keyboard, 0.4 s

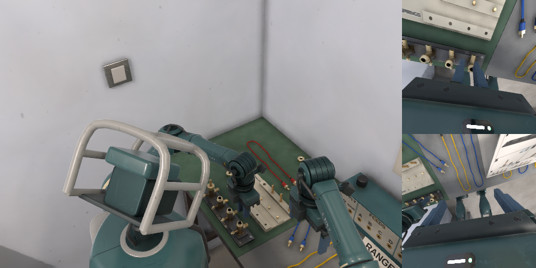R 200 829 594, 0 100 0, 39 0 -92, 110. L 56 1003 804, 0 100 0, 49 0 -87, 20. Base. Camera 1096, -5 64 77, 100 8 0

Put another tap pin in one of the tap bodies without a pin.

L> d42 f16 w67
